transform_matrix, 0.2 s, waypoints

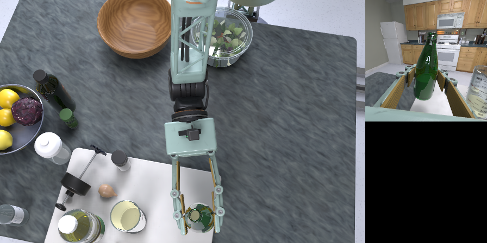R 1012 -50 140, 94 27 -21, 25 -96 -13, 65. Camera 1081 -74 979, -35 -7 -94, -18 98 -1
matrix: 0.235 0.246 0.940 1.012 -0.074 -0.960 0.270 -0.050 0.969 -0.133 -0.207 0.140; gripper: 0.065

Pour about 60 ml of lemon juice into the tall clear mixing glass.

matrix: 0.188 0.301 0.935 1.016 0.018 -0.953 0.303 -0.047 0.982 -0.040 -0.185 0.124; gripper: 0.056
